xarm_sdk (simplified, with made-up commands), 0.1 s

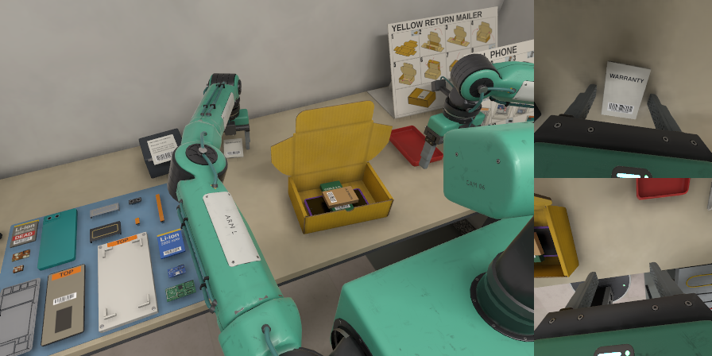R 414 -292 138, 0 0 -100, 0 -100 0, 82. L 810 116 13, 0 0 -100, -26 -96 0, 81. Base. Camera -8 302 687, 67 -24 -70, -37 -93 -3
right.set_servo_cartesian([413.7, -292.0, 138.1, 180.0, 0.1, -0.3])
right.set_gripper_position(630)
left.set_servo_cartesian([810.0, 116.1, 12.6, -179.9, -0.2, -15.3])
left.set_gripper_position(627)
base.move(0.0, 0.0, 0.0)

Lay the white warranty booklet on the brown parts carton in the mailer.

right.set_servo_cartesian([413.6, -291.9, 138.1, 179.9, 0.1, -0.2])
left.set_servo_cartesian([810.3, 115.5, 12.3, -179.9, -0.1, -15.3])
left.set_gripper_position(504)
